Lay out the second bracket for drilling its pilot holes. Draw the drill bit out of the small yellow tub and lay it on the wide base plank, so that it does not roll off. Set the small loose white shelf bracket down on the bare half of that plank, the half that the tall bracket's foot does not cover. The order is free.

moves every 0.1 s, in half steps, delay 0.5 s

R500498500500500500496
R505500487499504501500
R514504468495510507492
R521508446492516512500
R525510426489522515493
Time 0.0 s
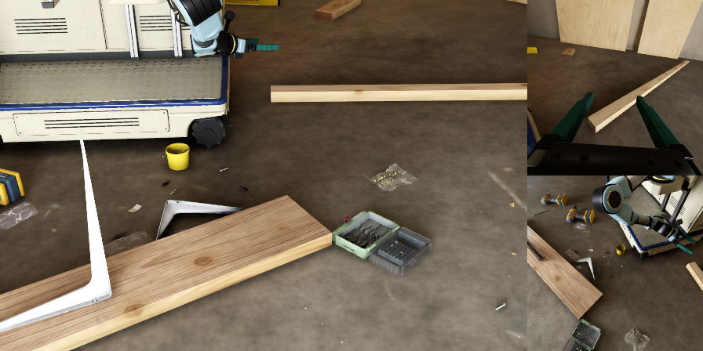C531 R502671737572526564568494427080e460602623

R523514412489528518500e478448485
R519516405491530519493
R509518400489530521500
R499520398490530522493e478444493
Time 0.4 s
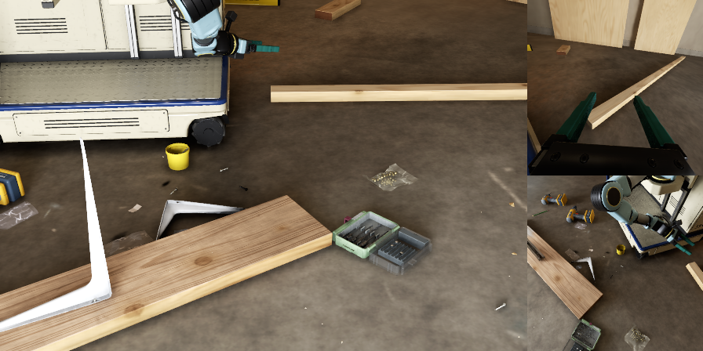C531 R504672730575531558563495422070e459598622

R492520399493532522500e474448492
R484520402493530522494e472448493
R474520402493530522500e473448494
R465522405495530524493e475454499
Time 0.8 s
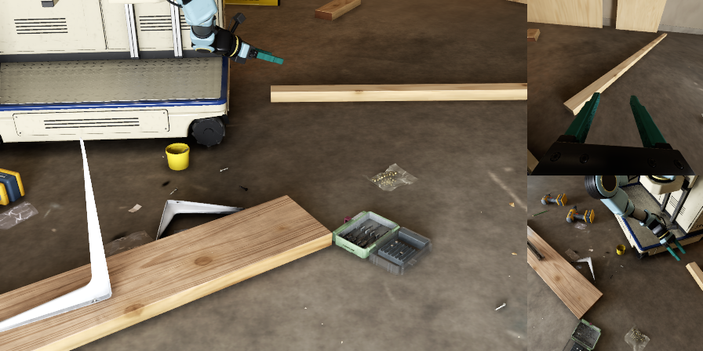C531 R508675713580544542548496412056e455589620

R456522410497530524500e470456497
R447524415500530524493e469462498
R440524422500530524500e472466499
R433524426500530524493e493462507
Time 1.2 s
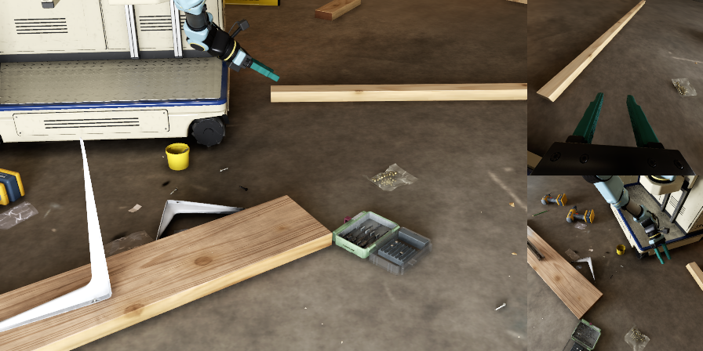C531 R506680690578559521528497404043e449577618

R428524433503530524500e523456520
R424526440505530523495e541460525
R418524448505530523500e536470522
R414524456506530524497e534480520
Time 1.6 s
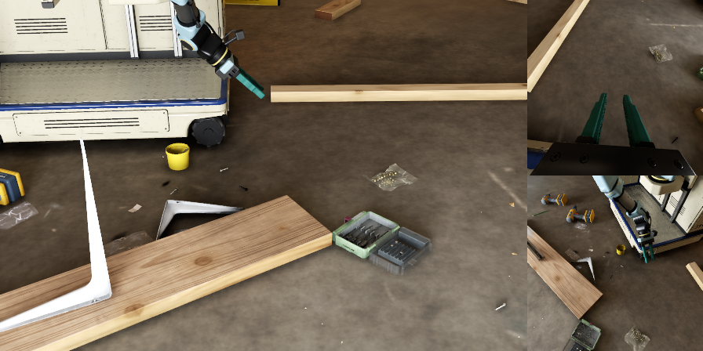C531 R494686669567574501502500400029e440566617

R411526467507530523500e540490518
R409526474509530522500e533500513
R409526486512530522500e535508512
R411526494512528522500e529516509
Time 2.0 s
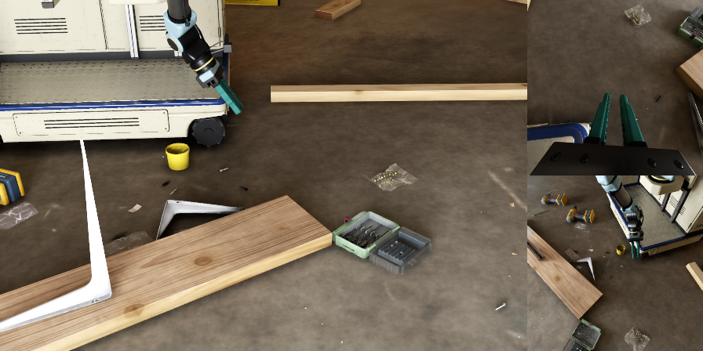C531 R477692655552585490480501402017e445558621

R416524503512526519500e524526505
R422522509512524516500e507526496
R437518511509520513500e502522493
R453514510507516510500e510522499
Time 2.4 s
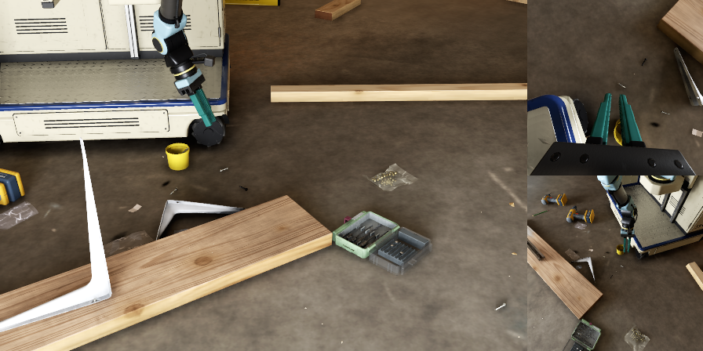C531 R457697649535593487458503410014e451557623

R470508508504510507500e517516504
Re511506503
hold
hold
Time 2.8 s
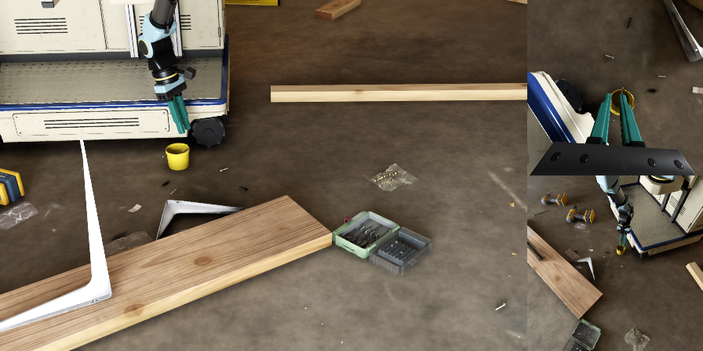C531 R442702650523597489443505418014e453561623

R503508497494498497500
R505518493489496494500
R506526492485494492500
R509532492485494492500
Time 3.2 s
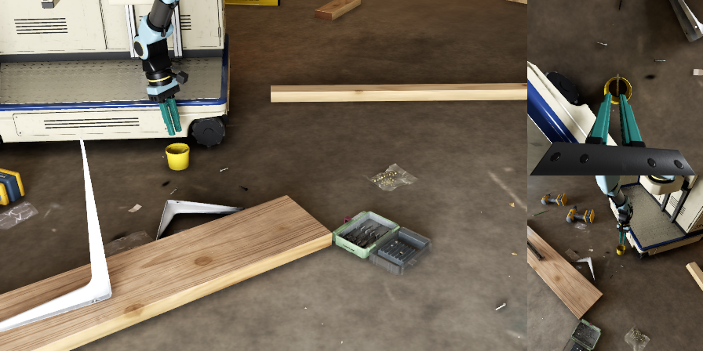C531 R437704651519598491438504422014e455564623

R509536492488494492500
R506536492490496495500
R504532496
R504528496
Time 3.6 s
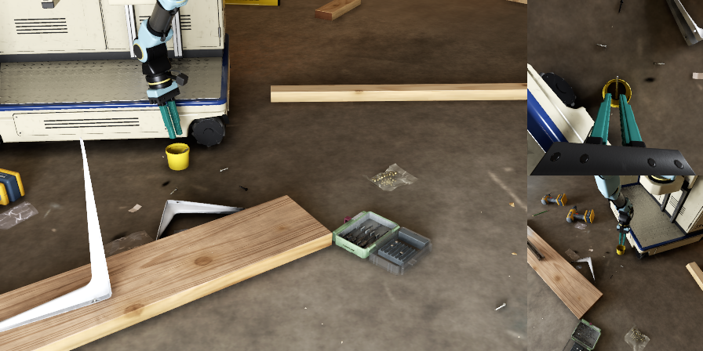C531 R438707650523596484440501420014e457572622

R502524496
R501518499
R500512500
R501506499
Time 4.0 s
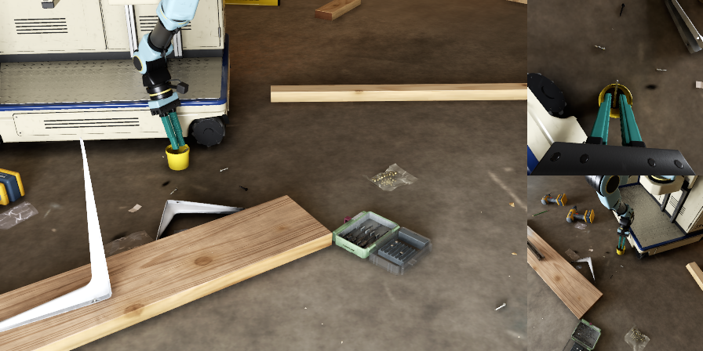C531 R439715649526594479442498418014e458584621

hold
hold
R499498501500500500497
hold
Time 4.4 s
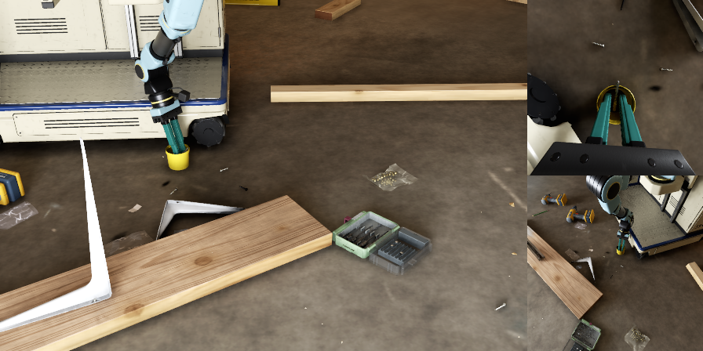C531 R440720648526594479442498418014e458588621

R500500500500500500497
hold
R500498500500500500497
hold
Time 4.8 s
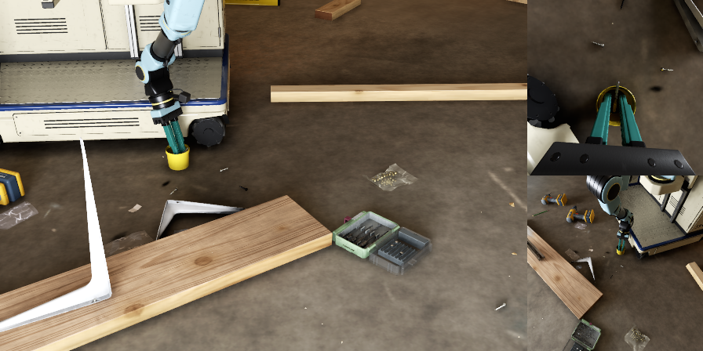C531 R440720648526594479442498418014e458588621

hold
hold
R500498500
R500490500500500500508
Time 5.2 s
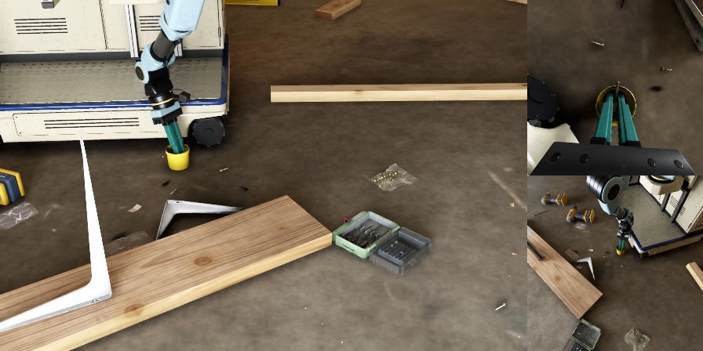C531 R440720648526594479442498418004e458588621

R500480500
R501470499
R503462497
R506452495
R509444492503500500500
R513442488e491416508
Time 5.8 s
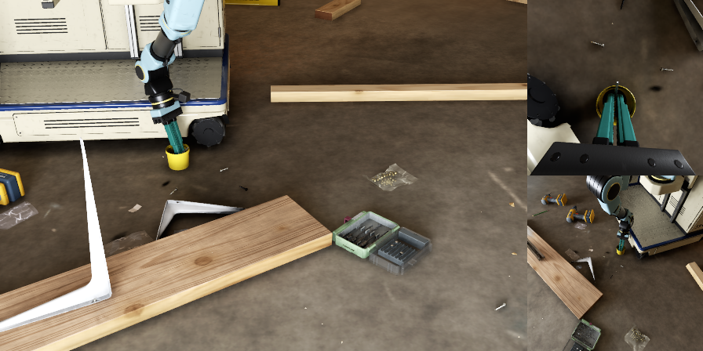C531 R440719648526594479442498418004e458588621

R516444482504500502500e494414517
R515456478e496424517
R512466481
R508482490
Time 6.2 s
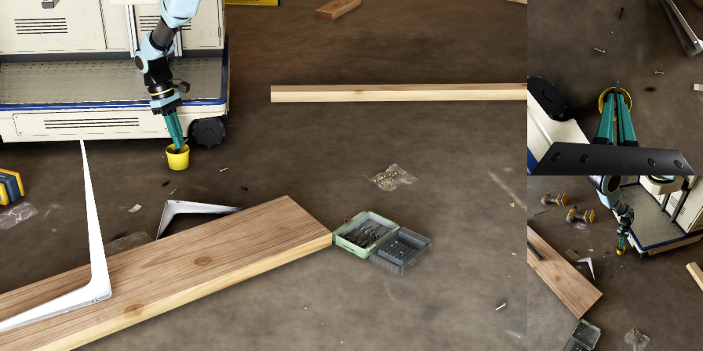C531 R440711647526594479442497418004e459579622

R503494497
hold
hold
R515498481499504499500
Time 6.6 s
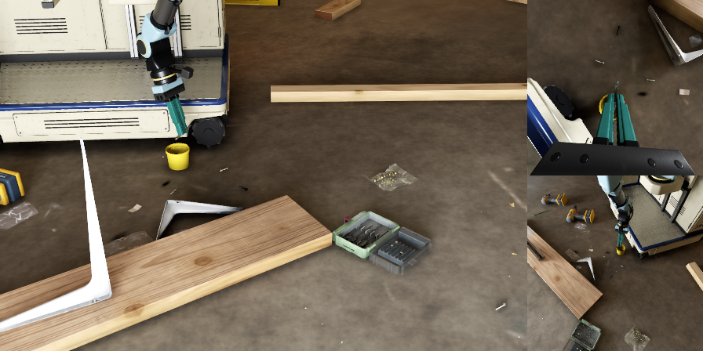C531 R444699643525595481442499418004e457558626

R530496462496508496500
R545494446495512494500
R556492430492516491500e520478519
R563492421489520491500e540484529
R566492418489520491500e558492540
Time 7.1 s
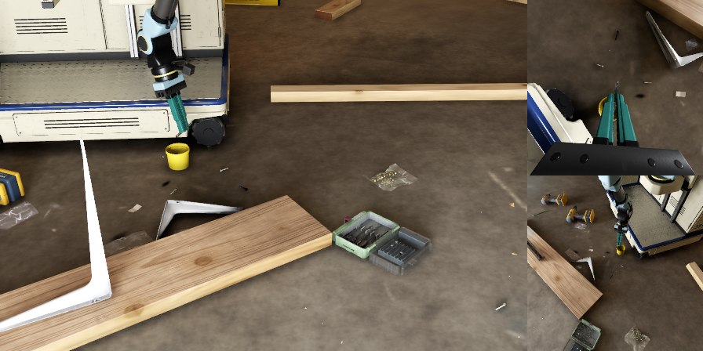C531 R445698642525595481442499419004e458557627

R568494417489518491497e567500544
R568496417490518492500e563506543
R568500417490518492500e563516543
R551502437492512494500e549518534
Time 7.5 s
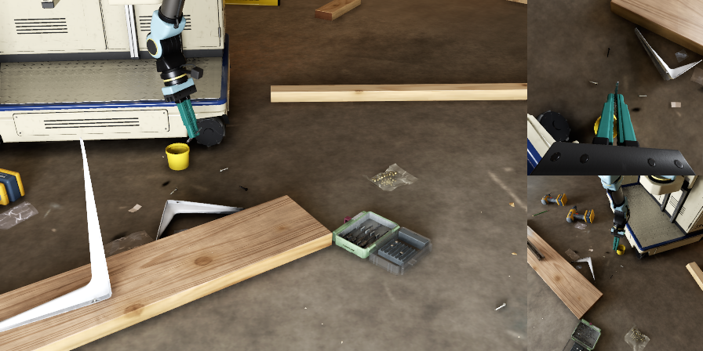C531 R454697631528593475435499424004e460553629

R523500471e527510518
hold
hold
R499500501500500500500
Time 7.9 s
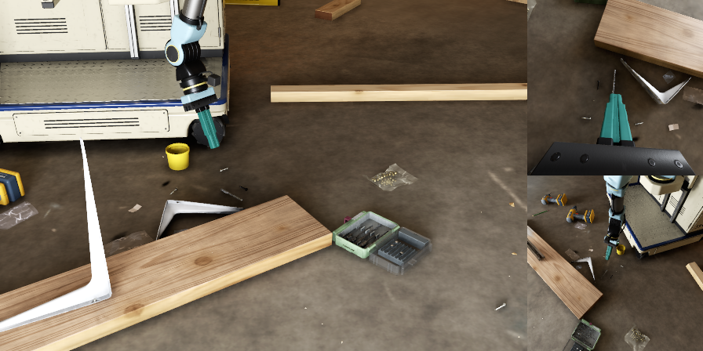C531 R469696613529589465425499434000e472552638

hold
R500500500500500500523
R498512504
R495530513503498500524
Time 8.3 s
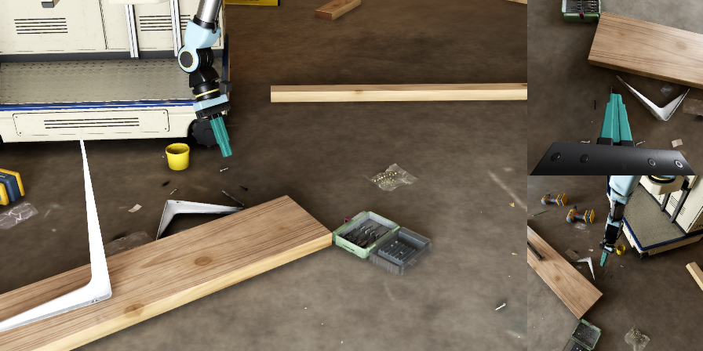C531 R476696605530587460421499438000e479555642

R494546517503496500500
R492556518503496500509
R493552520503496500500
R494544517503496500500
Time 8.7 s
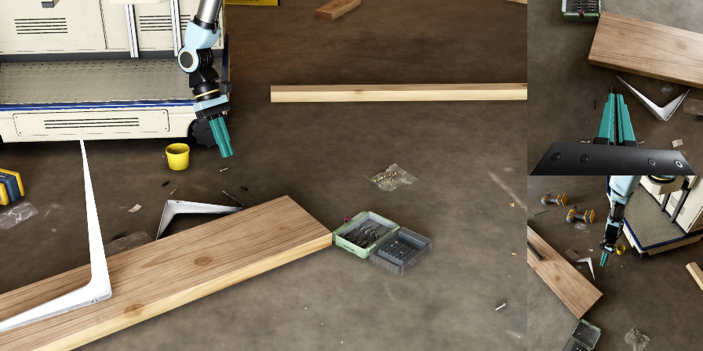C531 R476697605530587460421499438007e479555642

R495526510
hold
hold
hold
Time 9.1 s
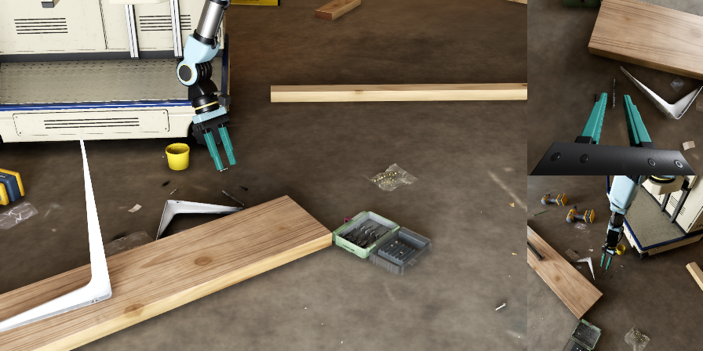C531 R474709609530588463423500436030e480567639

hold
hold
hold
hold
R503506494500498500497
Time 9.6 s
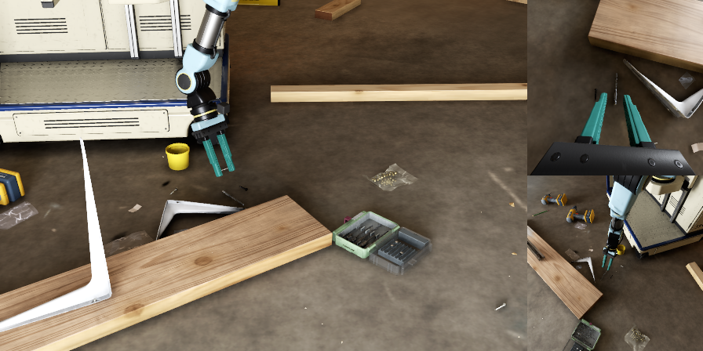C531 R473712610531588464424500435030e481571639

R508514488500496500495
R512522484500496500500
R515528481500494500500
R515534481500494500500
R514534482500496500497
R511532488
R508526490500498500500
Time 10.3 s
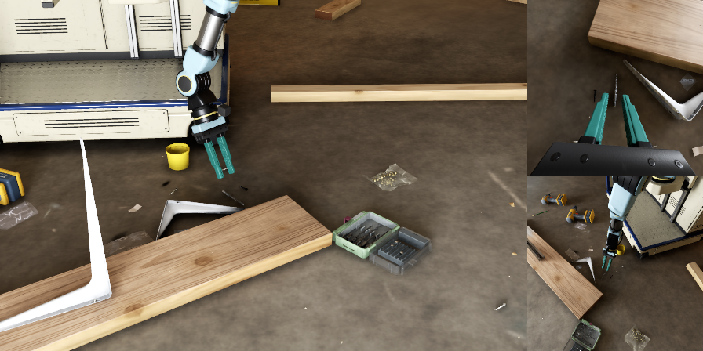C531 R474714609531588465425500434025e480573638

R503522494
R503516497
R501510499
R500504500
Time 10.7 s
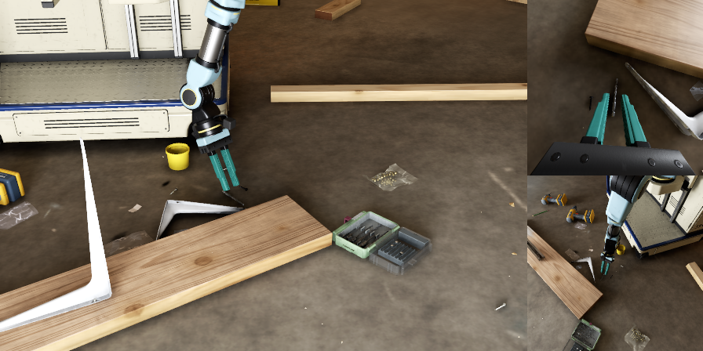C531 R478722605533588466427500431022e480580636

hold
hold
R500498500500500500478
hold
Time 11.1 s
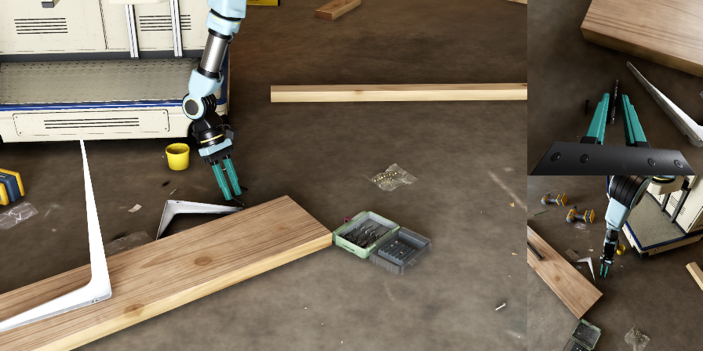C531 R478727604533588466428500431022e480584636

hold
hold
hold
hold
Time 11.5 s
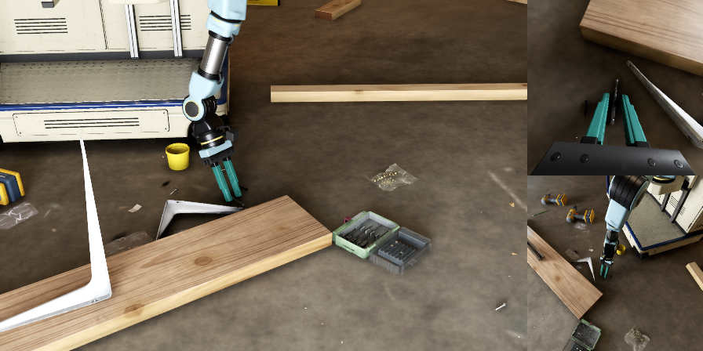C531 R478727604533588466428500431022e480585636

hold
R500492500
R500480500
R501466499
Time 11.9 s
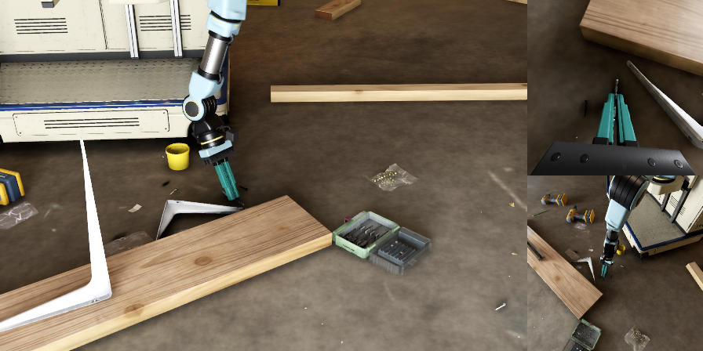C531 R478727604533588466428500431004e480585636

R500454500
R500442500
R500438500
R500446500
R500460500
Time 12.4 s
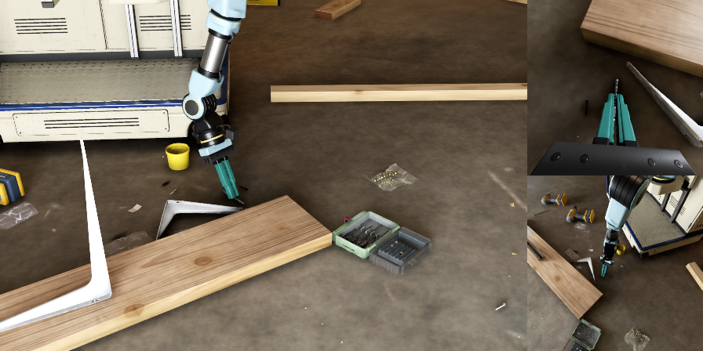C531 R478724604533588466428500431004e480581636

R500478500
hold
hold
R512494484497504497508
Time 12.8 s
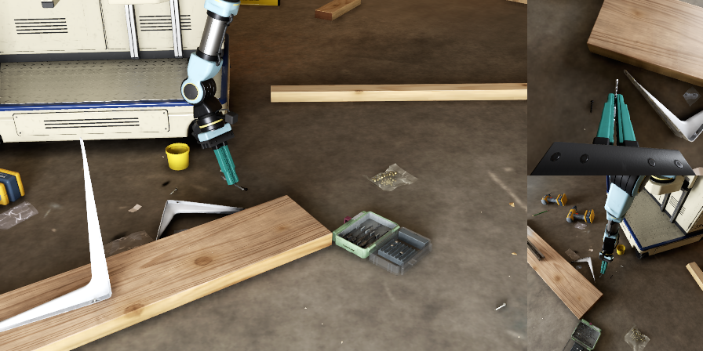C531 R478714604533588466428500431004e479571637

R526488463494510497500
R539484445493514495500
R549482432492516494500
R556486422492518494500e527514521
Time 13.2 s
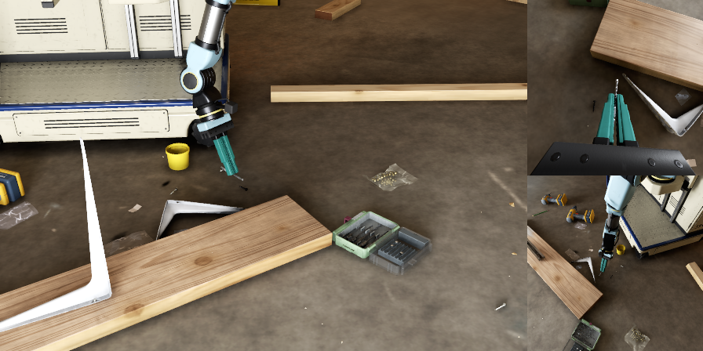C531 R478709604533588466428500431004e478566638

R559494419492518494500e544530533
R556506422490514495500e547550533
R553516425492510497500e537556526
R548528434494506497500e518560508
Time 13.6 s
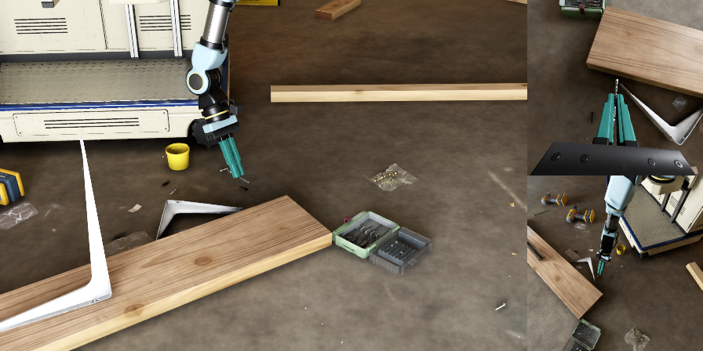C531 R484707596532587462424500436004e479565638

R542536443e503562494
R533538453499502499500e494558487
R524536464
R515528478
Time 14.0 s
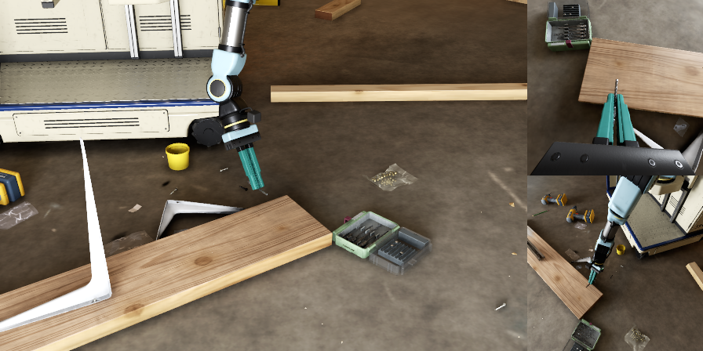C531 R496706579531583453416500445004e486571643

R509518489500500500516
R503508494
hold
hold
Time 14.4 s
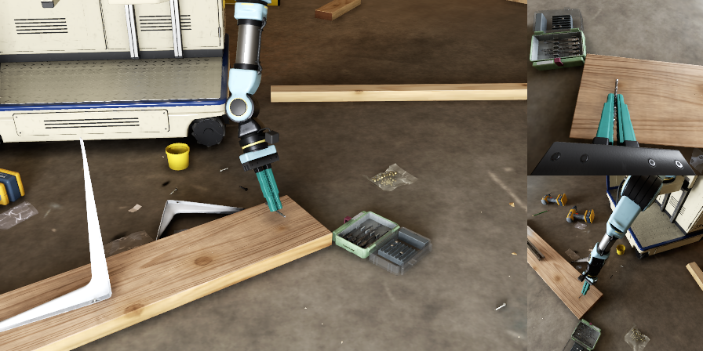C531 R506713566530581450415500448004e487583643

hold
hold
R499488501
R494478505500500500503
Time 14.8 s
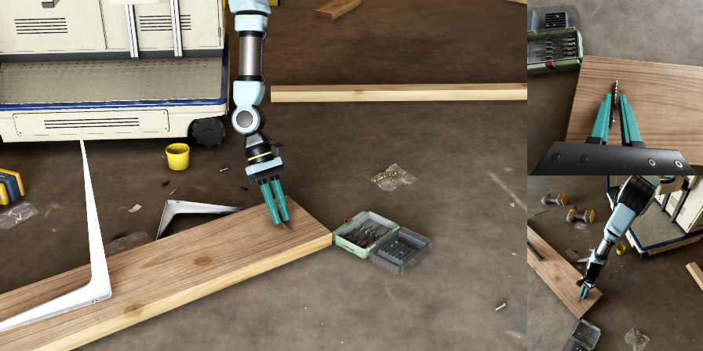C531 R508718563530581450414500448018e485589641

R484468509500504500500
R470464511499508501507
R450464516497514500500e532478536
R433468518499520499509e535482541
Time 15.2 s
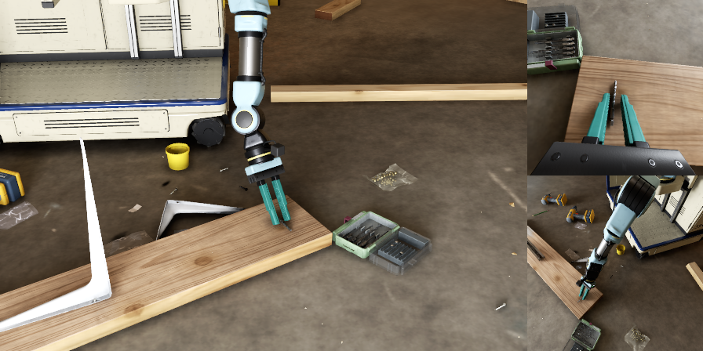C531 R508718563530581450414500448020e485588641

R418470520497524500500e535496541
R410472523497526500508e539508549
R407476522497526500500e540518553
R405482524497528500508e532526544
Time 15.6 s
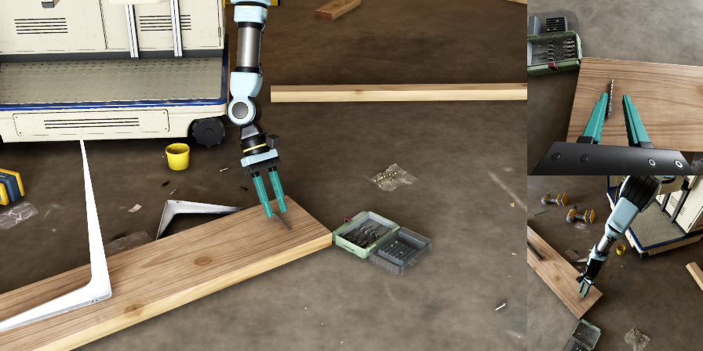C531 R504712565528581449413500451030e487583643

R405490524497528500500e528536537
R404498525497528500508e524550538
R403506524496528501500e519564536
R405510524496528501506e515568535
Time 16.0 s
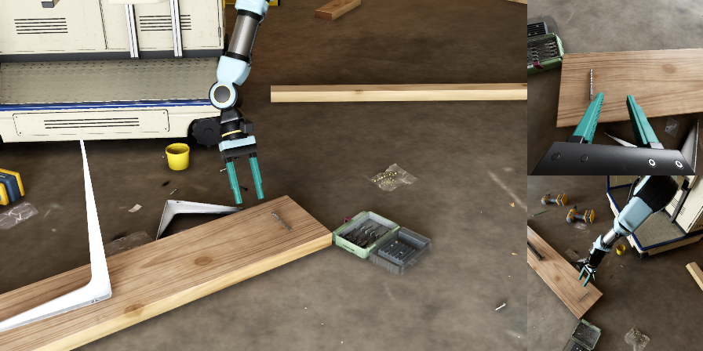C531 R487706569520580444406500466046e495581653

R410512523497526500500e509566527
R417510521497524500504e503566524
R433508518497520500500e502556523
R450506513499514501500e499548520
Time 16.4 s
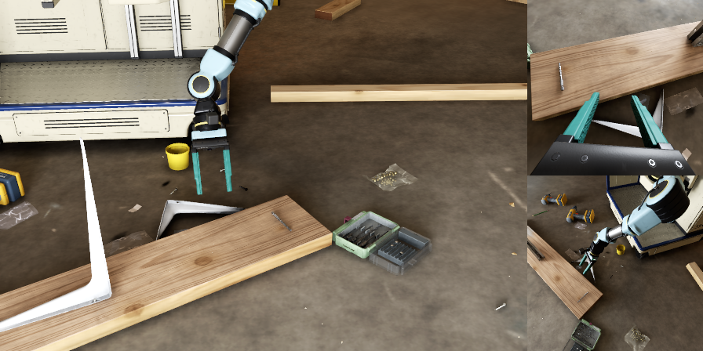C531 R463704575507579439401500489062e502592663

R474504507500508500500
R491500502
hold
hold
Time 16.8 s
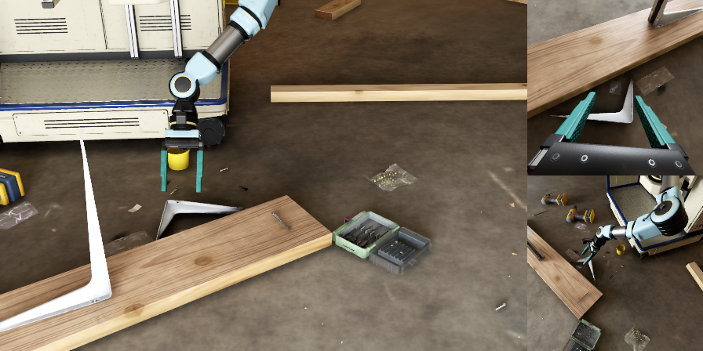C531 R446706580496578437400500506072e503603667

R499512496500498500490e498522507
R499528493500498500479e494544511
R498540489e489560515
R496546487500498500485e485568519
